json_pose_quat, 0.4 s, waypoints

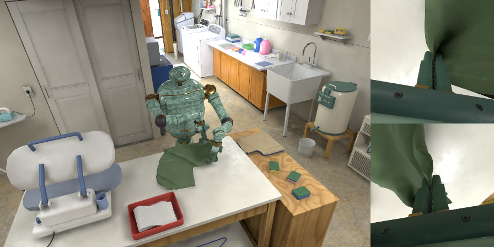R 383 95 118, 31 12 -94, -46 88 -4, 4. L 561 100 58, 9 -23 -97, -85 49 -20, 3. Base. Camera 1822 -317 1162, -85 16 -51, 23 97 -8
{"right": {"position": [0.383, 0.095, 0.118], "rotation": [0.170, -0.239, 0.956, 0.022], "gripper": 0.004}, "left": {"position": [0.561, 0.100, 0.058], "rotation": [0.017, 0.488, -0.864, 0.124], "gripper": 0.003}, "base": [0.000, 0.000, 0.000]}

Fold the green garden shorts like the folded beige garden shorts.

{"right": {"position": [0.411, 0.054, 0.152], "rotation": [0.184, -0.257, 0.949, 0.011], "gripper": 0.001}, "left": {"position": [0.571, 0.083, 0.077], "rotation": [-0.007, 0.430, -0.889, 0.158], "gripper": 0.001}}
